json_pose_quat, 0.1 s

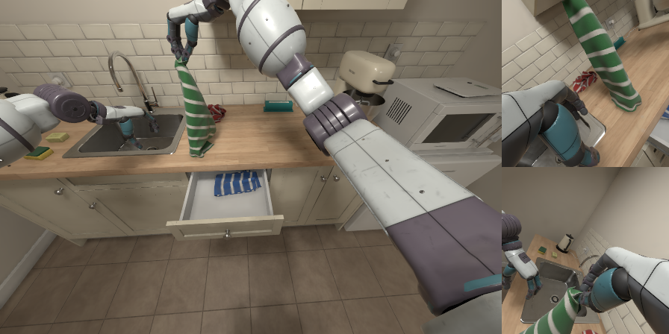R 886 162 1312, 15 31 -94, 41 84 35, 0, tips 23 53 153, 30 74 154, 6 65 156. L 794 363 1056, 16 -6 -98, -90 41 -17, 72, tips 22 -12 154, 30 -104 155, 6 -104 155. Base. Head -5 45. Camera 196 -7 1447, 70 -6 -71, -9 -100 0
{"right": {"position": [0.886, 0.162, 1.312], "rotation": [0.041, 0.222, 0.959, 0.171], "gripper": 0.000, "thumb": [0.023, 0.053, 0.153], "index": [0.030, 0.074, 0.154], "middle": [0.006, 0.065, 0.156]}, "left": {"position": [0.794, 0.363, 1.056], "rotation": [0.051, -0.538, 0.838, -0.071], "gripper": 0.072, "thumb": [0.022, -0.012, 0.154], "index": [0.030, -0.104, 0.155], "middle": [0.006, -0.104, 0.155]}, "base": [0.000, 0.000, 0.000], "head": [-0.086, 0.785]}

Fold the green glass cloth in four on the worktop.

{"right": {"position": [0.866, 0.159, 1.293], "rotation": [0.033, 0.219, 0.962, 0.158], "thumb": [0.023, 0.067, 0.148], "index": [0.029, 0.067, 0.152], "middle": [0.007, 0.057, 0.152]}, "left": {"position": [0.794, 0.362, 1.057], "gripper": 0.071, "index": [0.030, -0.105, 0.155]}}
